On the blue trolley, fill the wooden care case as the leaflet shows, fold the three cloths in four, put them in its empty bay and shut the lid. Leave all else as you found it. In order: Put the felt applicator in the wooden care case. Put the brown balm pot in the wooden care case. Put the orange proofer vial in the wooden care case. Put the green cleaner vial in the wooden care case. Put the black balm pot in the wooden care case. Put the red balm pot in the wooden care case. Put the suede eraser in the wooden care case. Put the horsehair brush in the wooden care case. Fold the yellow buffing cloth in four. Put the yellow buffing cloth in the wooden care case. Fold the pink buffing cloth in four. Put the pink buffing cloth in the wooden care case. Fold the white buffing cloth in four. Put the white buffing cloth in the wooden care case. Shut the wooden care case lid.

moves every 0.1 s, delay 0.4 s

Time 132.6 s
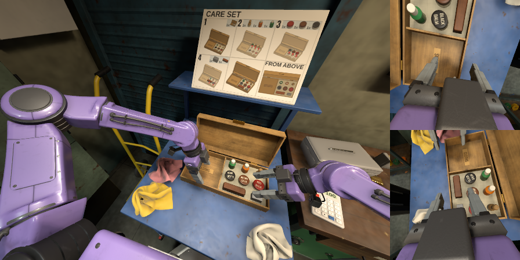C544 R553616300433571523533500594060e632570213 L509625317532594487464500407080e415542308

R500499499 B443501480
B448501481
B458501485
R500501502 B472500490
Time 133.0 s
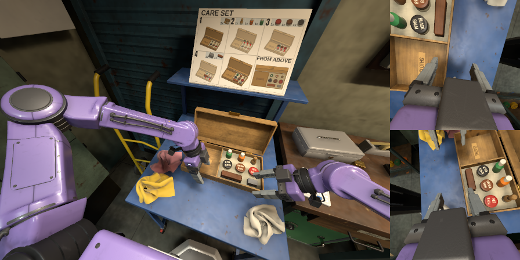C544 R553616300433571524533500594060e631570211 L509625317532594487464500407080e415542307

B487500496
hold
hold
hold
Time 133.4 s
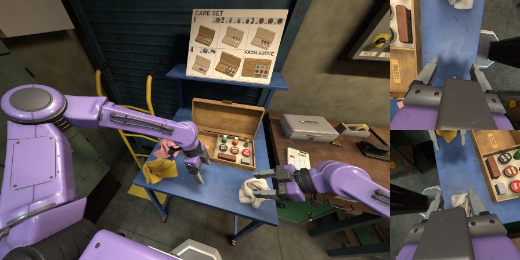C544 R553616301433571524533500594060e633571215 L509625317532594488464500407080e415542310

hold
hold
hold
hold
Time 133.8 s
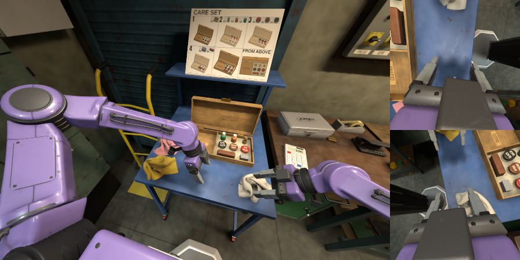C544 R553616300433571523533500594060e633570214 L509626317532594487464500407080e415542309

L497501502500497501500
L493502503499493502494
L488503505499487503500
L484505507498482505496
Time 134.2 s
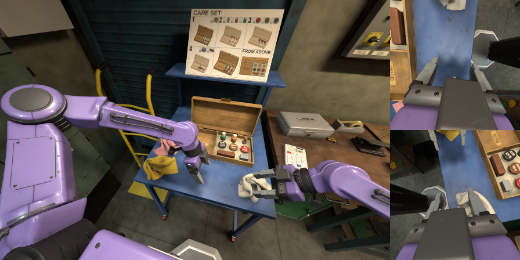C544 R553616300433571524533500594060e633570215 L509625317532594488464500407080e415542310

L482506509498480505500
L481506510498479506496
L480506509499479506500
L480506508499479506496e498490492
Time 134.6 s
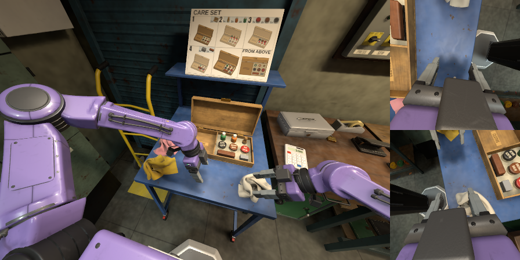C544 R553616300433571524533500594060e633570215 L507626318531595490473498404070e414540308

L480506508498479506500
L480505509498479506496
L480505509498478506500
L480505509498478506496
